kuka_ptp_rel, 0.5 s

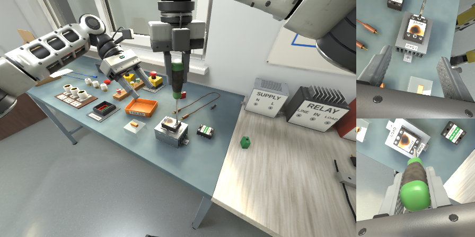R joints 111 0 -83 66 -74 105 -132, 445 47 249, 0 0 -100, 35 -94 0, 29. L joints 87 43 -71 72 124 -96 -74, 489 167 183, -23 -63 -74, -94 34 0, 64. Torso joints 378. Base. Head 6 42. Camera 123 9 398, 74 8 -67, 11 -99 0

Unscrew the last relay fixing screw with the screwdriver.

R: PTP_REL {A1 3.57, A2 0.52, A3 -5.45, A4 0.08, A5 5.75, A6 -3.43, A7 58.39}
R: GRIP(18.9)
L: PTP_REL {A1 0.03, A2 -0.06, A3 0.00, A4 -0.14, A5 0.01, A6 -0.07, A7 -0.04}
